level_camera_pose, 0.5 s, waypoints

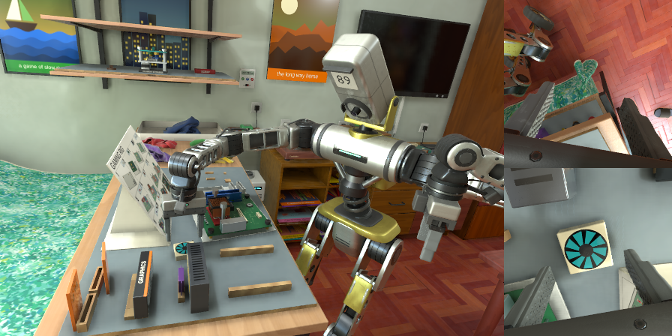R -153 483 691, 0 100 0, -94 0 -34, 75. L 400 350 520, 0 100 0, -42 0 -91, 71. Base. Camera 558, 3 36 93, 100 -8 0
R462621423500600500406500466075 L600588380500600500458500409071 B500500500

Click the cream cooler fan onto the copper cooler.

R462632422500600500406500465075
